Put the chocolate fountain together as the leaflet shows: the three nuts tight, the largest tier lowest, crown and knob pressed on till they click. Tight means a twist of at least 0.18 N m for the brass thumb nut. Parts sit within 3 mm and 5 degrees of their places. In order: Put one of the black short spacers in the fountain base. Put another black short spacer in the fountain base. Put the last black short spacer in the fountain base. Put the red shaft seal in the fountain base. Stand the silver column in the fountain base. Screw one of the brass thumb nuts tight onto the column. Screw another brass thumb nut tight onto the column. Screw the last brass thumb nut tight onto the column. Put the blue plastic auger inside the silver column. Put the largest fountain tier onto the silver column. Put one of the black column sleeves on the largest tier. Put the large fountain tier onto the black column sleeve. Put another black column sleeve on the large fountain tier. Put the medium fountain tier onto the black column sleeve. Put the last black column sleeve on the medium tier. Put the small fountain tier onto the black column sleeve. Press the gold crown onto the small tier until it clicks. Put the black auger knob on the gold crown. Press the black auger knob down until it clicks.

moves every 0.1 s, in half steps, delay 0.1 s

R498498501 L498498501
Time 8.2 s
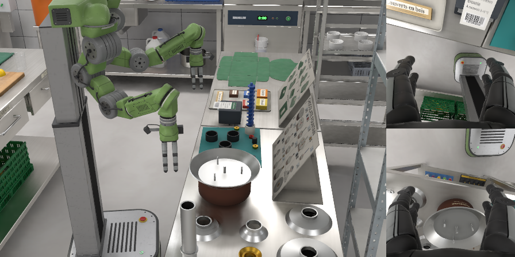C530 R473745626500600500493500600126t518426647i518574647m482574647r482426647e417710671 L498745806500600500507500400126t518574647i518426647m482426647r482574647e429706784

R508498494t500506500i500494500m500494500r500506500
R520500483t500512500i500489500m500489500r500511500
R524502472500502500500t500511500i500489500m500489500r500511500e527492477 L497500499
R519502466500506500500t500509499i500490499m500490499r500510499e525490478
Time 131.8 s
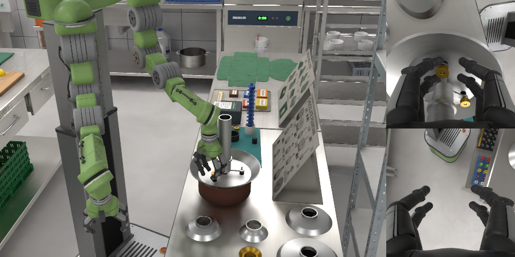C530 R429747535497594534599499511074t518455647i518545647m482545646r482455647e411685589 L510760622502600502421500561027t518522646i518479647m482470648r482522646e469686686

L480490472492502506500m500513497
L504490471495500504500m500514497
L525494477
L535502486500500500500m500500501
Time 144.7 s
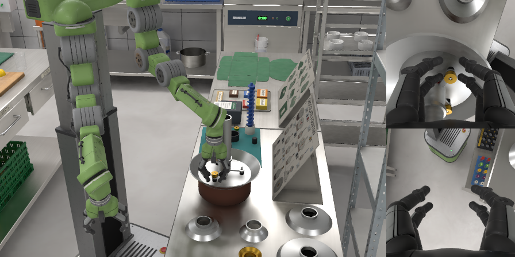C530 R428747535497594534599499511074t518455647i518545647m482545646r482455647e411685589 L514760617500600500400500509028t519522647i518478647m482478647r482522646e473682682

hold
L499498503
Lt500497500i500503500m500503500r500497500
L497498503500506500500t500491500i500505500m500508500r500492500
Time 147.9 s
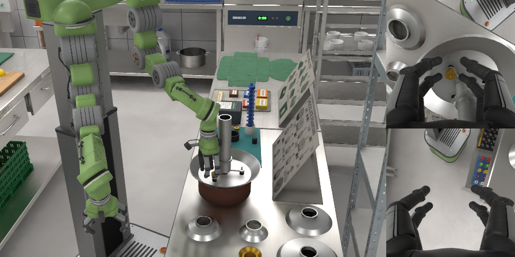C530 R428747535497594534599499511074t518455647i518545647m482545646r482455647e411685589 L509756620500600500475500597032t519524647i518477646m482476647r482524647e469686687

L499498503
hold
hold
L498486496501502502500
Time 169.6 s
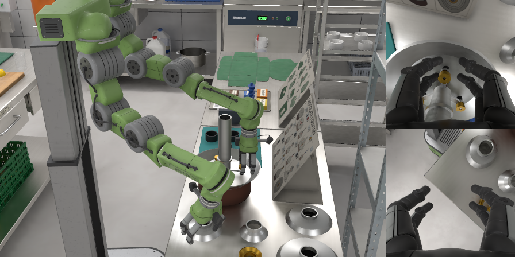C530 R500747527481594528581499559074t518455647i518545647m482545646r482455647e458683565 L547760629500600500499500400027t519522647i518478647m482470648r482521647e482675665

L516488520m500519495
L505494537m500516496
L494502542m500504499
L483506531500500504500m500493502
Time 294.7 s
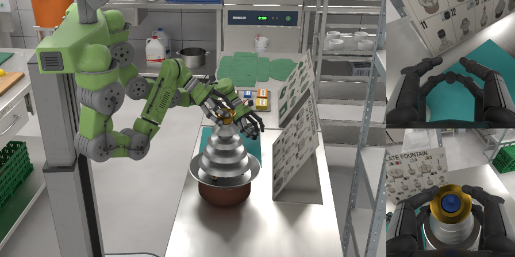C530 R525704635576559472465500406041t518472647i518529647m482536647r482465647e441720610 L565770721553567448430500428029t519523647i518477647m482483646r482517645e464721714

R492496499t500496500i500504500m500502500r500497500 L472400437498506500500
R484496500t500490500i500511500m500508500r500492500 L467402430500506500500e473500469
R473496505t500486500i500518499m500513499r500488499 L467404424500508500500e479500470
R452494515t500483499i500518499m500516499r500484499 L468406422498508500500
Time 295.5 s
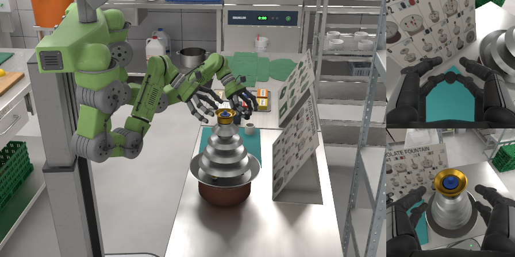C530 R509701640576559473466500406093t518445647i518555646m482557647r482443647e433716608 L551729692550567445426500433030t519523647i518477647m482483646r482517645e453718700

R469480451501494506500 L466410418500508500500
R488484416501494508500 L466412416500508502500
R503486394501496508500 L464412416
R515490385501500506500 L462412414498506500500
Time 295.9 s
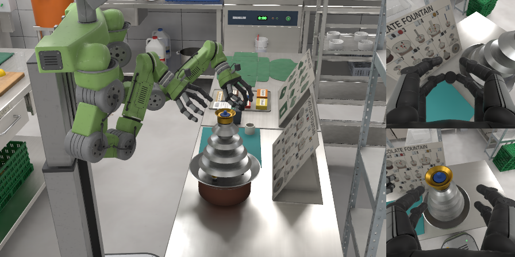C530 R504697628575562477470500405095t518445647i518556647m482556647r482444647e429716598 L544710674548567443423500436030t519523647i518477647m482483646r482517645e452712695

R524494382501504506500e497514474 L462416414500508500500
R532500385501508506500e506514484 L462420416500508500500e513468475
R535504387501510506500e515514489 L460422414498506500500
R538506385500510504500 L459432409498506502500
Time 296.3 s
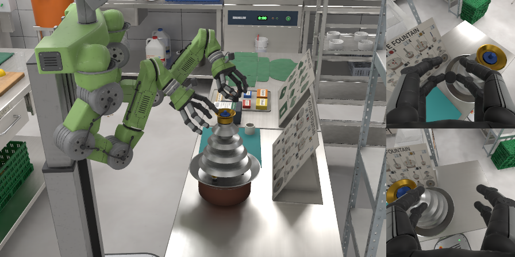C530 R510697602571566476468500405095t518445647i518556647m482556647r482444647e429719594 L535692656546567441420501439030t519523647i518477647m482483646r482517645e454705689

R538506385500508504500 L459450409500508502500
R538508385500508504500 L462478418500508500500
R538508383500510502500 L469506433498506500500
R534508383502510504500 L480524458498504500500
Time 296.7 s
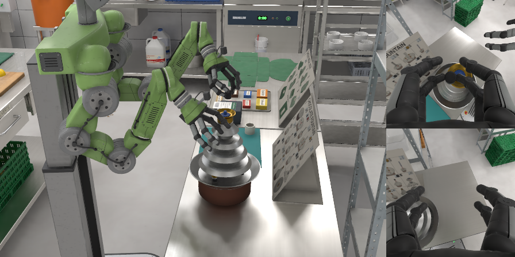C530 R518699577567569473462500407095t518445647i518556647m482556647r482444647e436721590 L527684637542567439418500443030t519523647i518477647m482483646r482517645e452702683

R532508385501508506500 L492528483
R530506384501508506500 L496518498
R526504384503510506500
R521502392503510506500
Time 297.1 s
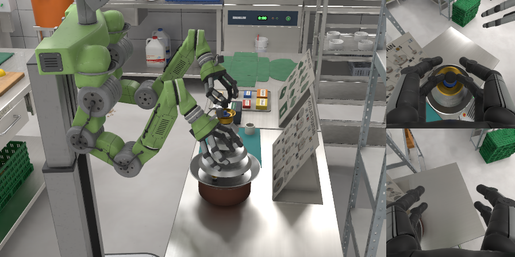C530 R525701552562573470457500410095t518445647i518556647m482556647r482444647e446718582 L526689633542567438417500444030t519523647i518477647m482483646r482517645e450705682

R515502407501508506500
R511502433502506504500
R506500456500504502500
R502498480
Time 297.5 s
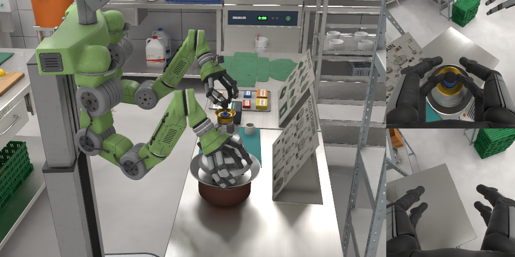C530 R528702534557576470453500412095t518445647i518556647m482556647r482444647e451715574 L526689633542567438417500444030t519523647i518477647m482483646r482517645e450705682

hold
R498496502500500500500
hold
hold
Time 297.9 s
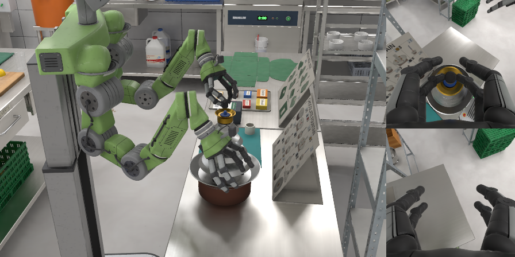C530 R528702532557577469452500412095t518445647i518556647m482556647r482444647e452715574 L525689633542567438417500444030t519523647i518477647m482483646r482517645e450705682

hold
hold
R498498504 L498500504
R497498506 L497500506
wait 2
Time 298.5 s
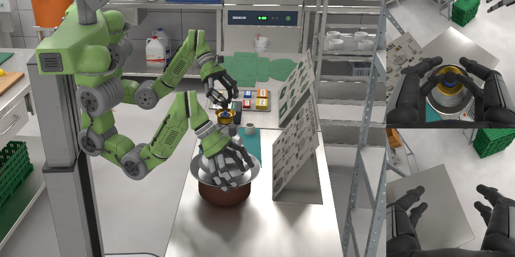C530 R528702533557577469452500412095t518445647i518556647m482556647r482444647e452715574 L526689634542567438417500444030t519523647i518477647m482483646r482517645e450705683

hold
L496500500
L498504500
L500506500
L500506500
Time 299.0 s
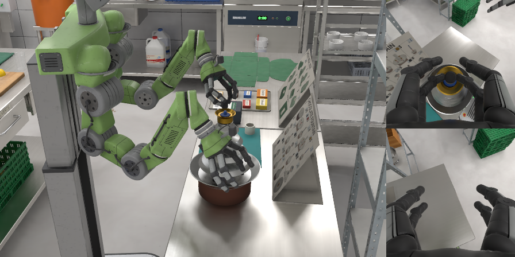C530 R528702533557577469452500412095t518445647i518556647m482556647r482444647e452715574 L526690633542567438417500444030t519523647i518477647m482483646r482517645e450706683

L498508500
L498508500
L498508500
L498508502
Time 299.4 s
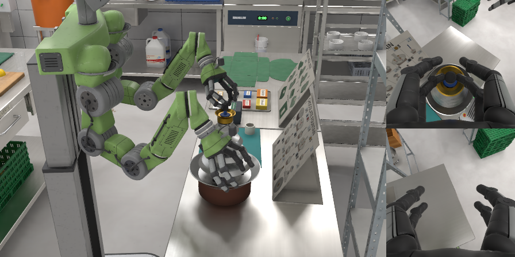C530 R528702533557577469452500412095t518445647i518556647m482556647r482444647e452715574 L526692633542567438417500444030t519523647i518477647m482483646r482517645e449707683

L498508502
L498508502
L496510502
L496510502
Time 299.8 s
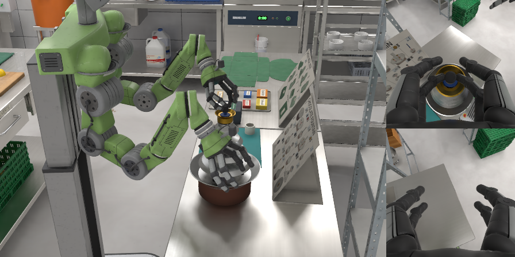C530 R528702533557577469452500412095t518445647i518556647m482556647r482444647e452715574 L526694633542567438417500444030t519523647i518477647m482483646r482517645e448709683

L498508502
L498508502
L498506502
hold
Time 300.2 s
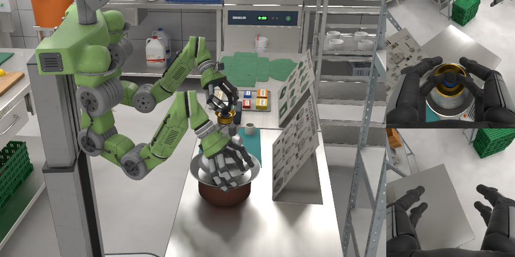C530 R528702533557577469452500412095t518445647i518556647m482556647r482444647e452715574 L526696633542567438417500444030t519523647i518477647m482483646r482517645e448710683

L498500502
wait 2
Lm500509497r500490497
L498498502m500501500r500499500
Re500498500 Lt500501500i500499500m500499500r500501500e510506497
Lt500502500i500498500m500499500r500501500
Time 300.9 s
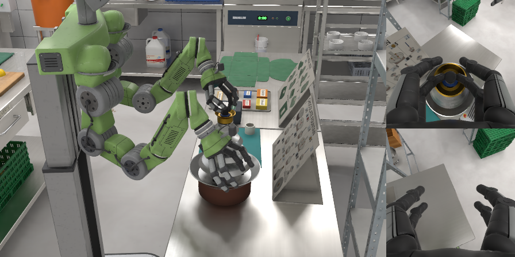C530 R528702533557577469452500412095t518445647i518556647m482556647r482444647e451715574 L526696633542567438417500444030t519523647i518477647m482482646r482519646e448710683

L498498502t500503500i500497500m500498500r500502500
R498498502 L498496500i500497500
L496488502t500501500
L496482502m500496500r500503500
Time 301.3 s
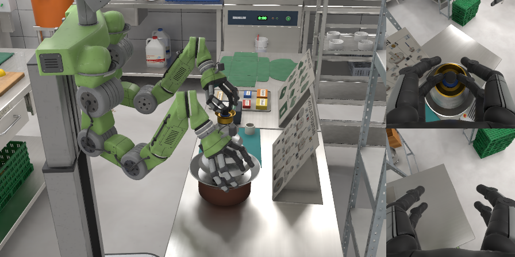C530 R528702533557577469452500412095t518445647i518556647m482556647r482444647e451715574 L526695633542567438417500444036t519526647i518474647m482480646r482520646e449710683

L496478502m500496500r500504500
L498478502i500501499m500496500
Re500498500 L498480502e514492497
L498484502e512496497
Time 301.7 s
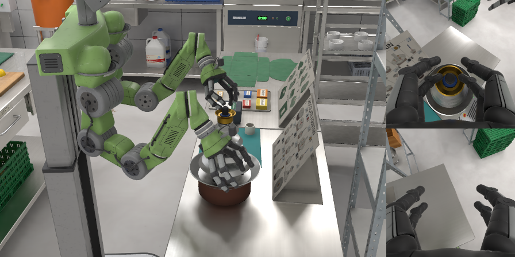C530 R528702533557577469452500412095t518445647i518556647m482556647r482444647e451715574 L526691633542567438417500444035t519526647i518475646m482476646r482524646e451708682

L498490502r500501500e508496499
Le502498498
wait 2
Lt500495500i500504500m500504500r500496500
L498500502
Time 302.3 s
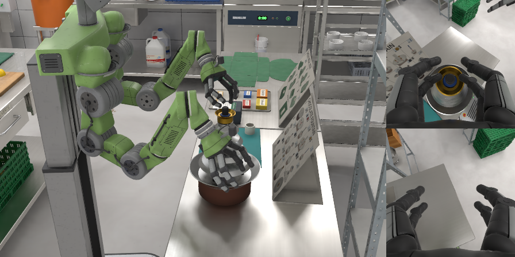C530 R528702533557577469452500412095t518445647i518556647m482556647r482444647e451715575 L526690633542567438417500444033t519525647i518476646m482476646r482524646e452707682

L498502502t500495500i500504500
L498502502t500495500i500504500m500504500r500496500
L498502502t500495500i500504500m500504500r500496500
Lt500495500i500504500
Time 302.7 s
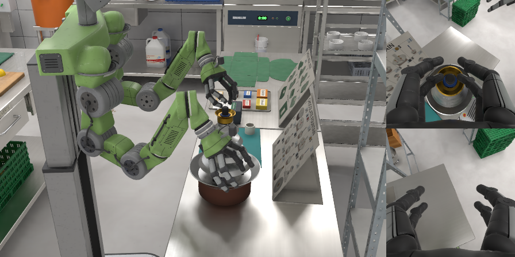C530 R528702533557577469452500412095t518445647i518556647m482556647r482444647e451715574 L526690633542567438417500444021t519518647i518481646m482481646r482519646e451708682

L498502502t500495500i500504500m500504500r500496500
L498504502t500495500i500504500m500504500r500496500
L496510502t500495500i500504500m500504500r500496500
L496512502t500497500i500504500m500504500r500496500
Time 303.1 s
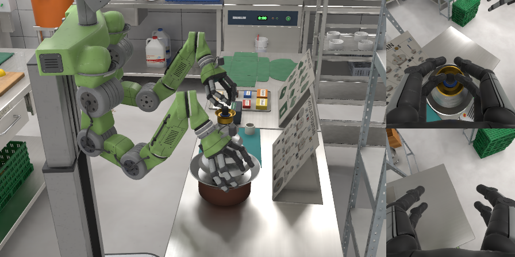C530 R528702533557577469452500412095t518445647i518556647m482556647r482444647e451715574 L526691633542567438417500444010t519511647i518485646m482485646r482515646e451709682

L498512502i500504500m500504500r500496500
L498514502i500504500m500504500r500496500
L500516502t500495498i500505498m500506498r500494498
L502520500t500490495i500513494m500514494r500486494
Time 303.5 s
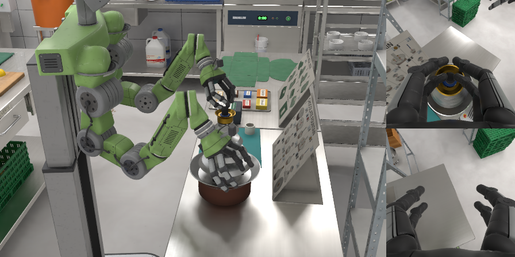C530 R528702533557576469452500412095t518445647i518556647m482556647r482444647e451714575 L525692633542566438417500444003t519509646i518490646m482487646r482514646e450710682

L502520500t500486493i500518491m500521490r500479490
L502516500t500489495i500515493m500520491r500480491
L502508502t500496499i500505498m500511496r500489496
L502498502t500502501i500497501m500504499r500496499
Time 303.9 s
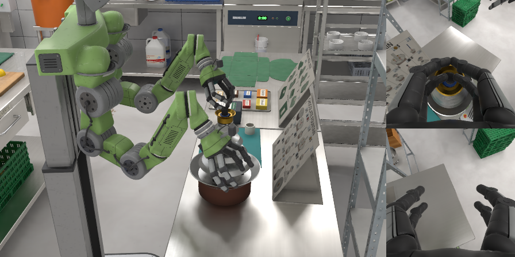C530 R528702533557577469452500412095t518445647i518556647m482556647r482444647e451715574 L525693633542566438417500444000t519505645i518494644m482487646r482513646e450709682

L502488500
L498482500
L496484502t500498499i500503499m500507498r500494498
Lt500494496i500510495m500511495r500489495
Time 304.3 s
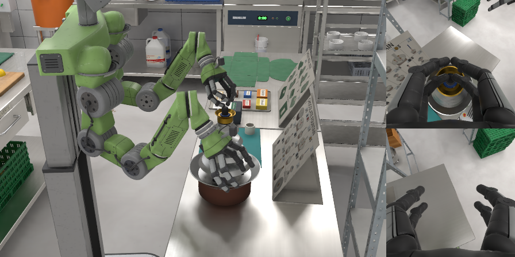C530 R528702533556577469452500412095t518445647i518556647m482556647r482444647e451715574 L526690633541567438417500444000t519506645i518491645m482491645r482509645e451707682

Lt500491496i500513494m500514494r500487494
Lt500504502i500496502m500496502r500505502
Lt500502501i500499501m500498501r500502501
L498496502i500499501r500502501
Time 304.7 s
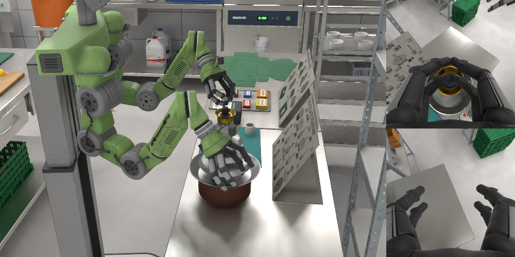C530 R528702533557577469452500412095t518445647i518556647m482556647r482444647e451714574 L526690633542567438417500444000t519507646i518492645m482492645r482509645e451707682

Re500498500 L493482507t500508501i500493501m500493502r500507502e514496499
L488466515t500521502i500480502m500480503r500520503e518488500
L491458527500496500500t500528501i500473501m500472502r500527502e520482504
L496460542500492500500t500522500i500477500m500476500r500523500e515482510
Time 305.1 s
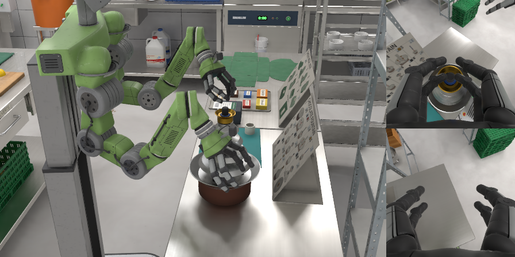C530 R528702533557577469452500412095t518445647i518556647m482556647r482444647e451714575 L525684636542567439418500443035t519527647i518475647m482476647r482525647e454705683

L507478567500484500500m500486499r500513499
L519496590500476500500i500494500
L527508607500470500500
L532512618502470500500
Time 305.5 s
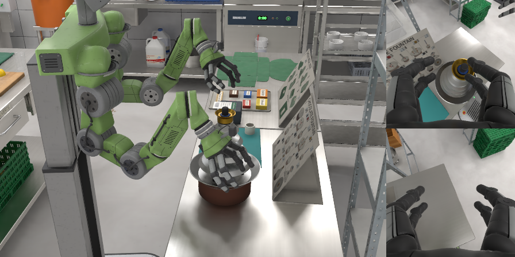C530 R528702533557577469452500412095t518445647i518556647m482556647r482444647e451714575 L529682654552566446428500430060t519538647i518462647m482462646r482538646e453704689

L534514620502470500500
L532514618500470500500
L531514610500472500500
L527512595502474498500
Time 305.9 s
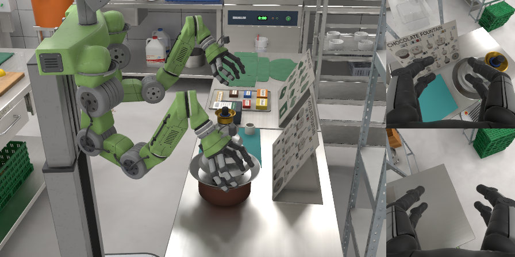C530 R528702533557577469452500412095t518445647i518556647m482556647r482444647e451714575 L537685680562567458445499417060t519538647i518462647m482462646r482538646e453705696

L519508570502480498500
L512506545502488500500
L506502521
L499500506
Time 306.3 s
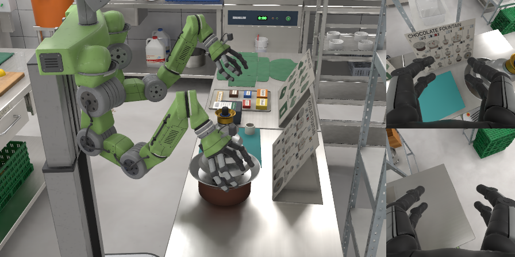C530 R528702533557577469452500412095t518445647i518556647m482556647r482444647e451714575 L541687691565567465453500412060t519538647i518462647m482462646r482538646e454705699

hold
hold
hold
hold
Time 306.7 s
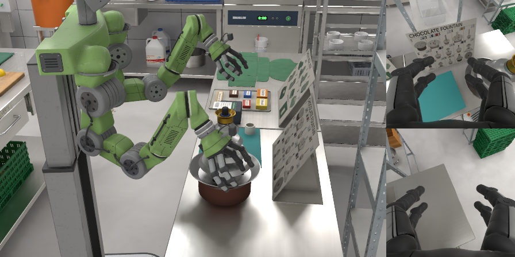C530 R528702533557577469452500412095t518445647i518556647m482556647r482444647e451714575 L541687691565567465453500412060t519538647i518462647m482462646r482538646e454705699

hold
hold
hold
hold
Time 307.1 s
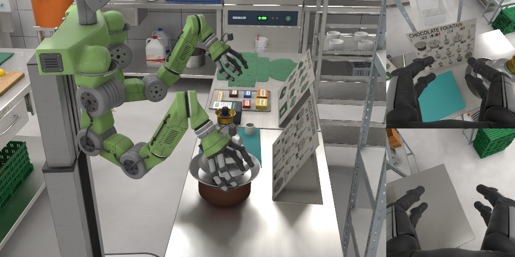C530 R528702533557577469452500412095t518445647i518556647m482556647r482444647e451714575 L541687691565567465453500412060t519538647i518462647m482462646r482538646e454705699

hold
hold
hold
hold
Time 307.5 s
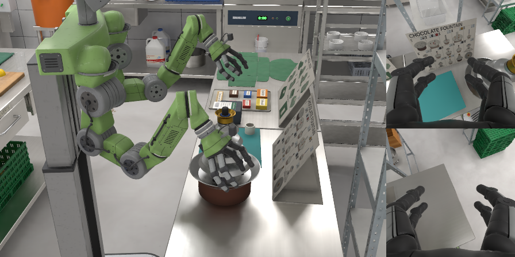C530 R528702533557577469452500412095t518445647i518556647m482556647r482444647e451714575 L541687691565567465453500412060t519538647i518462647m482462646r482538646e454705699

done
